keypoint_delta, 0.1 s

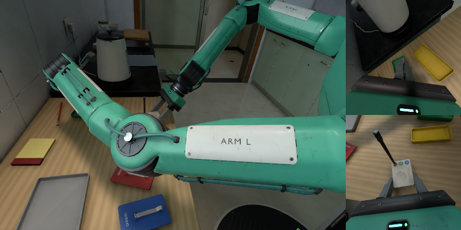R -35 433 612, -59 77 -24, -39 0 92, 54. L -291 377 668, 2 71 71, 76 45 -47, 4. Camera 1255, 4 57 82, 100 -7 0

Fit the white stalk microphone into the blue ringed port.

R500500500496501509504501491 L512484496510507489531506494
